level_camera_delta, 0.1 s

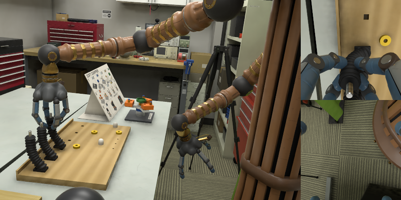R 289 691 1278, 43 85 30, -66 52 -54, 195, tips 0 -110 179, 109 0 179, 0 109 179, -109 0 179. L -378 434 1044, 0 100 0, 77 0 64, 27, tips 0 22 178, 23 0 179, 0 -24 178, -24 0 179. Base. Camera 1311, 2 28 96, 100 -7 0

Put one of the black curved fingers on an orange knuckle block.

R500500500i500500500m500500500r500500500 L500484501500500500485t500482490i472500483m500526485r527501484 B500500500
